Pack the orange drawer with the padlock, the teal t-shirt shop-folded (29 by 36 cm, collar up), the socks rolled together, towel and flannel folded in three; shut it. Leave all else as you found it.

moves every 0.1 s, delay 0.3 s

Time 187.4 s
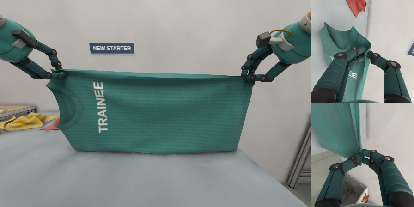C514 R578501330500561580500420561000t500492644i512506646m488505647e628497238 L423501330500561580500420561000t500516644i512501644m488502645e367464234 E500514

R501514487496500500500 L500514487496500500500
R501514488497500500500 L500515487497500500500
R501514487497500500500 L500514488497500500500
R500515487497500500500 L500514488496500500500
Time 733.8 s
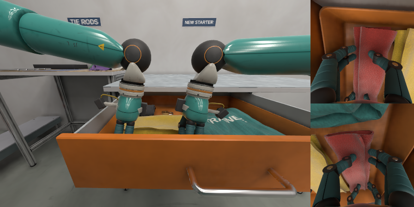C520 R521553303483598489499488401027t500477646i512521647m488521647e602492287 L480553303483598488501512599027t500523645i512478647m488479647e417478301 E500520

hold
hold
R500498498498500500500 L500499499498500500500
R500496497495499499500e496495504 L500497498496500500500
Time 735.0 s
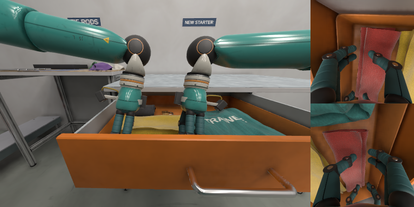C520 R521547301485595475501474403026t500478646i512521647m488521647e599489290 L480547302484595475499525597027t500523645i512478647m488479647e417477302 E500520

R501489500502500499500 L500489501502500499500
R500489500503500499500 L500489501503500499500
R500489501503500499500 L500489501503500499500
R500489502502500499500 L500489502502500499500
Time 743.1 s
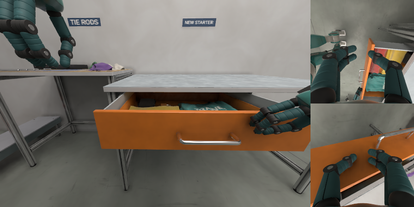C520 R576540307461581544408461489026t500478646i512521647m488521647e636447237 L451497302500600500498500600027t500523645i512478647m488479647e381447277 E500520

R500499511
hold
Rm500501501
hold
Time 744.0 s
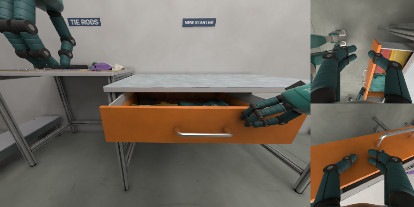C520 R576540315465579550407465489026t500478646i512521647m488522647e638456237 L451497302500600500498500600027t500523645i512478647m488479647e381447277 E500520

R500500517504502498500m500500501
R499499516504502498500
R500499517503502497500
R500500517503502497500
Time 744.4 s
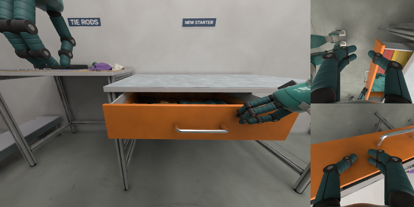C520 R576540320468577555406468489026t500478646i512521647m488521646e639464237 L451497302500600500498500600027t500523645i512478647m488479647e381447276 E500520

R500500516503501498500m500501500
R499500516503501498500
R500500516503502497500
R500500516504502497500
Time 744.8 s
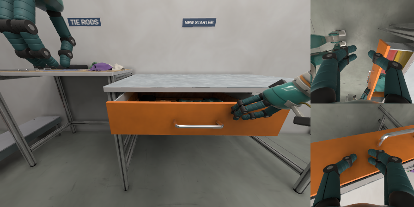C520 R576540327472576559404472490026t500478646i512521647m488521647e639472239 L451497302500600500498500600027t500523645i512478647m488479647e381447276 E500520

R499500516504502497500
R500500516503502498500
R500500517503501498500
R499500517503501497500
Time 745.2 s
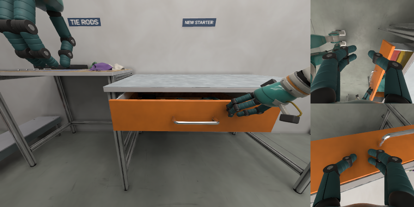C520 R576540333476574563403476490026t500478646i512521647m488521646e637479242 L451497302500600500498500600027t500523645i512478647m488479647e381447276 E500520

R499500516503502497500
R500500516503502497500m500502501
R500500516503501498500
R500500517503501498500
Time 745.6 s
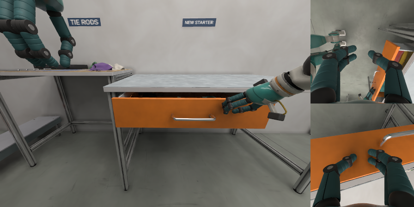C520 R576540339480572567402480491026t500478646i512521647m488520646e636485245 L451497302500600500498500600027t500523645i512478647m488479647e381447277 E500520

R499500517503502497500
R499500516503502497500
R499500515503501498500m500502502
R499500514503501498500m500503502
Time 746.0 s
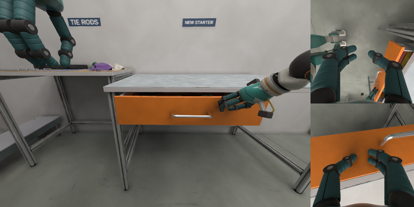C520 R576540346483569570402484492026t500478646i512521647m488521646e633489249 L451497302500600500498500600027t500523645i512478647m488479647e381447277 E500520

R500500512503501498500
R500500509502501498500
Rm500504501
hold
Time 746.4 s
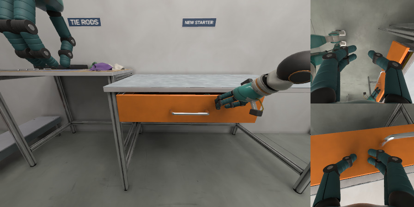C520 R576540352487566574401488493026t500478646i512521647m488520647e631493252 L451497302500600500498500600027t500523645i512478647m488479647e381447277 E500520

Rm500504501
Rm500504501
R499500502
R499500503m500504501
R499500504
R499500505
R499500506
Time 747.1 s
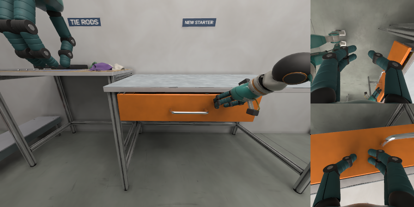C520 R576540353488566574401489494026t500478646i512521647m488521647e630494252 L451497302500600500498500600027t500523645i512478647m488479647e381447277 E500520

R499500506m500505501
R499500505
R499500505
R499499505
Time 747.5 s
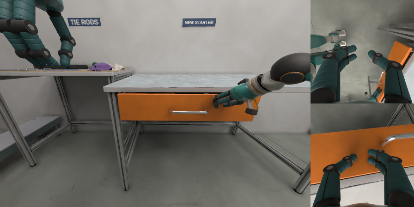C520 R576540354488566574401489494026t500478646i512521647m488521647e630494253 L451497302500600500498500600027t500523645i512478647m488479647e381447277 E500520

R499499505
R499500505
R499500505
R499500505
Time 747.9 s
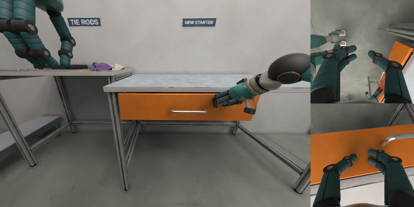C520 R577540355488566574401489494026t500478646i512521647m488521646e629494254 L451497302500600500498500600027t500523645i512478647m488479647e381447276 E500520

R499499506
R499499506m500505502
R499500505
R499500505
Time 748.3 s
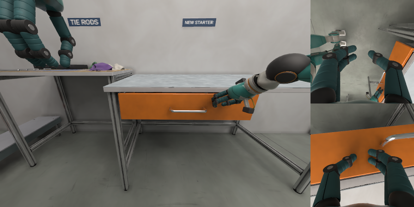C520 R577540357488566574401489494026t500478646i512521647m488521646e629495255 L451497302500600500498500600027t500523645i512478647m488479647e381447277 E500520

R499500505
R499500506m500504502
R499500505
R499500504m500503501
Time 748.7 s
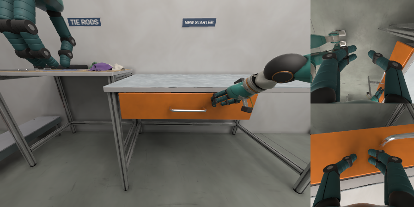C520 R577540358488566574401489494027t500478646i512521647m488522647e628495256 L451497302500600500498500600027t500523645i512478647m488479647e381447277 E500520

R499500504m500501500
R500500504m500499500
R500500503m500498499
R501500504m500497499
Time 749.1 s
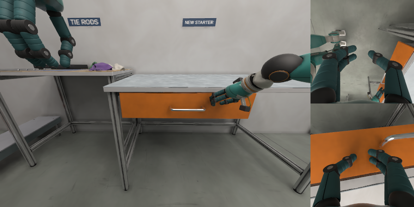C520 R576540360488566574401489494028t500478646i512521647m488525648e627495257 L451497302500600500498500600027t500523645i512478647m488479647e381447276 E500520

R501500505m500497499
R500500500500500500500m500496499
R501500500
hold
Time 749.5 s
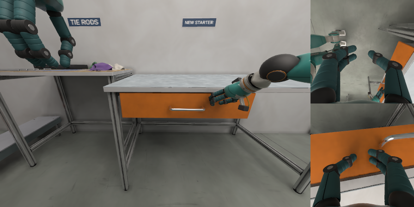C520 R576540361487566574401489493028t500478646i512521647m488524647e627496258 L451497302500600500498500600027t500523645i512478647m488479647e381447277 E500520

Rm500499500
hold
hold
R501499497t500496499i500503500m500503500 Lt500504500i500496500m500495500
R501498494t500488499i500512500m500513500 Lt500513500i500487500m500487500
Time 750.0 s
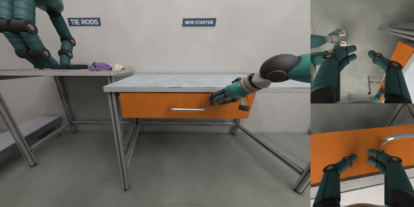C520 R576540361487566574401488493026t500478646i512521647m488521646e627495258 L451497302500600500498500600027t500523645i512478647m488479647e381447276 E500520

R501498490t500480500i500520500m500521500 Lt500520500i500479500m500479500
R501497487t500475500i500525500m500526500 Lt500525500i500474500m500474500
R502496485t500473500i500528500m500527500 Lt500526500i500473500m500472500
R502495485t500473500i500526500m500527500 Lt500527500i500472500m500476500
R502496485t500476500i500526499m500525499 Lt500525500i500478500m500479500
